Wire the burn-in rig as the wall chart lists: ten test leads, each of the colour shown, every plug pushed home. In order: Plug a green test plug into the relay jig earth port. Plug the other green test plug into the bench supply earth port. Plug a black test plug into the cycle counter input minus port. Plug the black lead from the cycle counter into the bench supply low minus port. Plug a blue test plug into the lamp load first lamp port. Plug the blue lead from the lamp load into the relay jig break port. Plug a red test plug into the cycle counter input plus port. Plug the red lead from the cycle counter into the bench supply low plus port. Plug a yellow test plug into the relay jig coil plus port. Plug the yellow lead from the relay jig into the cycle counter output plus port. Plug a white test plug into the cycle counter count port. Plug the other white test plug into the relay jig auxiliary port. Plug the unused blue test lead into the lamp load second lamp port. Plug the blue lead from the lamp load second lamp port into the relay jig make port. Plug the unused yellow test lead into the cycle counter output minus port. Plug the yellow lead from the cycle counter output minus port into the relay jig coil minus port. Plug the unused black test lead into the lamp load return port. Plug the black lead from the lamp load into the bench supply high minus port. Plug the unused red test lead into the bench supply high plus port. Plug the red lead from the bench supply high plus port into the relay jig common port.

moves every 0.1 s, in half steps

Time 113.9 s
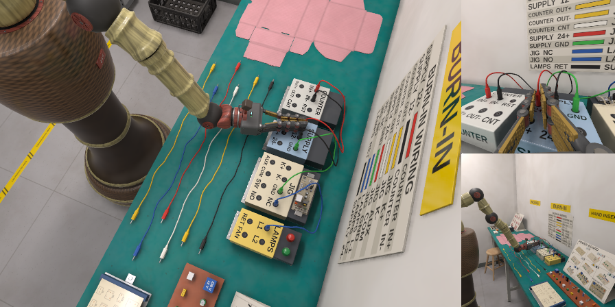C567 R543704359600501491491498400010e417617385

hold
R498496500500502500500
hold
hold
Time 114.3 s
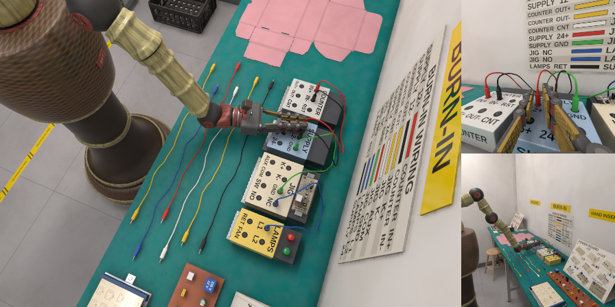C567 R543704358600502490490498400019e417617385

hold
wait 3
R490494501
R482492502
R467480504
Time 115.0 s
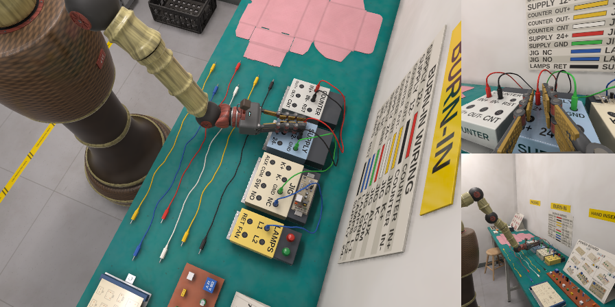C567 R541703359600502490490498400019e416615385

R453464504
R436452500497500504500
R426446492493498509500
R418448477488498517500
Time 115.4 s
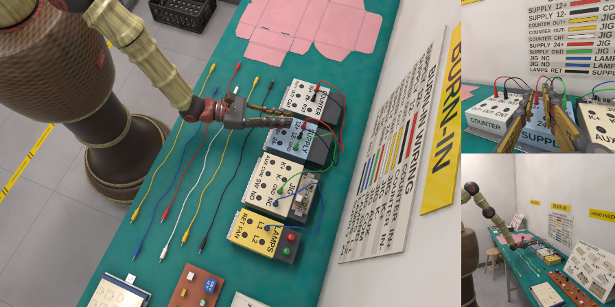C567 R529695358599505490491495401019e410601384

R410456462483498524500
R402466449478496531500
R399476440475492537500
R397484438475490539500
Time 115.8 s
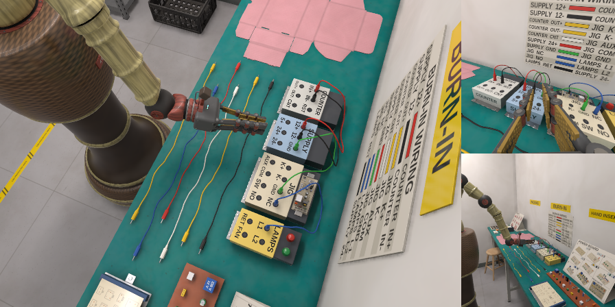C567 R508688348596526490496478403019e401577378

R397488436474488541500
R395496436474488541500
R395500436476486541500
R395504438476484543500
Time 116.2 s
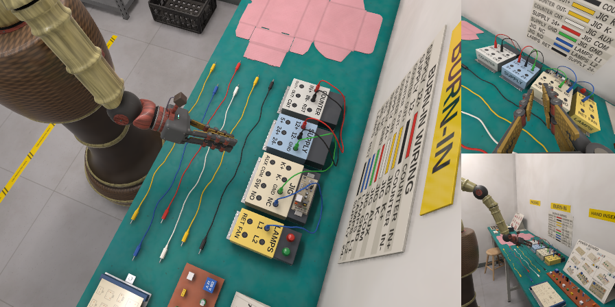C567 R486688335586551491513462408019e391560371

R395506436476482543500
R393508436478480544500
R391508435482478542500
R394508434482478542500
